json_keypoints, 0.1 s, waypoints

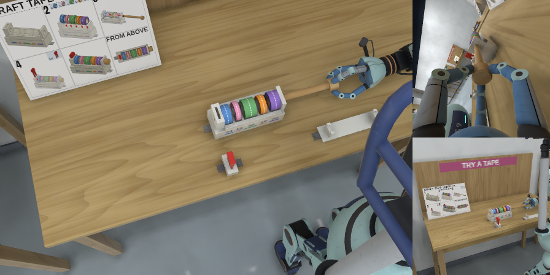R 413 -24 77, -1 99 -12, 1 -12 -99, 31, tips 0 -23 145, 21 12 145, -20 11 145. Base. Camera -21 514 1189, 32 -11 -94, -29 -96 1
{"arm": {"points": [413.9, -142.7, 91.7, 412.8, -20.4, 101.9, 413.3, -26.8, 51.6], "thumb": [0.0, -23.1, 145.1], "index": [20.9, 11.8, 145.4], "middle": [-20.0, 11.2, 145.2]}, "base": [0.0, 0.0, 0.000]}

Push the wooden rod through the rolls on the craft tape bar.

{"arm": {"points": [414.5, -69.7, 92.8, 414.5, 51.6, 94.9, 414.7, 46.7, 58.6], "thumb": [0.0, 4.6, 129.3], "index": [-14.8, -8.0, 117.8], "middle": [15.7, -7.3, 118.3]}, "base": [0.0, -0.7, 0.000]}
